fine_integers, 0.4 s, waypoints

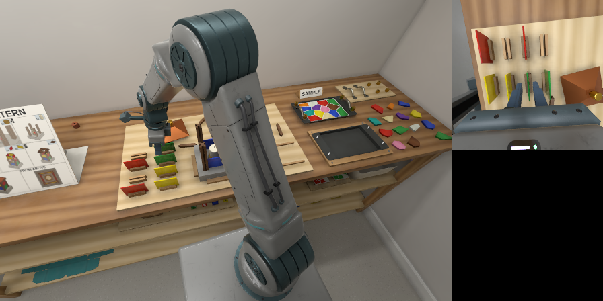R 509 232 110, 1 19 -98, 100 -6 0, 22. Camera -5 128 682, 60 -18 -78, -29 -96 0
50898,23228,10979,-21877,-20543,-2143,2181

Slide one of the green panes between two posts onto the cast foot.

50877,23096,6894,-21916,-20581,-2052,2181
